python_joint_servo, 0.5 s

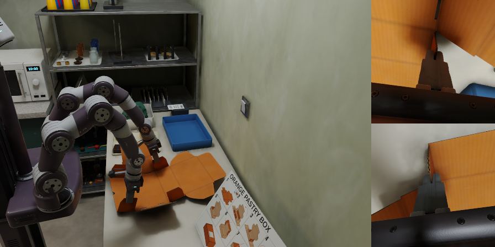R joints -12 20 33 108 4 31 7, 336 -123 880, -20 0 -98, -3 100 0, 2. L joints -8 32 29 87 -7 19 16, 522 135 876, 23 1 -97, -3 100 0, 2. Torso joints 701. Base. Camera 246 -1126 1803, 29 83 -48, 95 -32 2
right.servo_j([-0.207, 0.346, 0.571, 1.880, 0.071, 0.538, 0.115])
right.gripper.move(0.002)
left.servo_j([-0.135, 0.563, 0.500, 1.523, -0.127, 0.324, 0.279])
left.gripper.move(0.002)
torso.move(0.701)
base.move(0.000, 0.000, 0.000)

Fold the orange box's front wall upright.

right.servo_j([-0.185, 0.454, 0.516, 1.764, 0.079, 0.727, 0.109])
right.gripper.move(0.000)
left.servo_j([-0.146, 0.459, 0.603, 1.613, -0.467, 0.133, 0.615])
left.gripper.move(0.000)
